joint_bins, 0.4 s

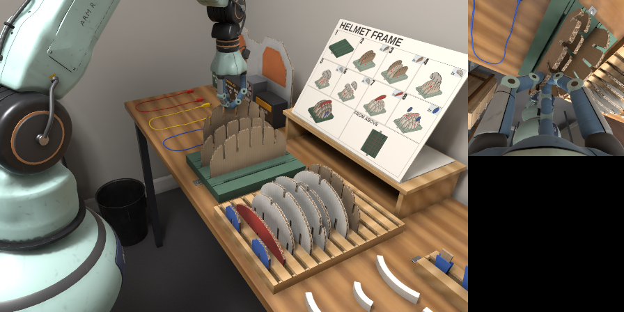R joints -29 34 90 -6 51 122, 471 264 155, 0 -3 -100, 1 -100 3, 0, tips 0 -11 146, 4 4 146, -6 4 145. Torso joints 291. Base. Camera 34 -594 587, 39 75 -53, 88 -47 -1

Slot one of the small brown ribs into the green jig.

129 133 130 129 121 128 51 128 128 128 128 128 128 128 128 128 128 128 128 128
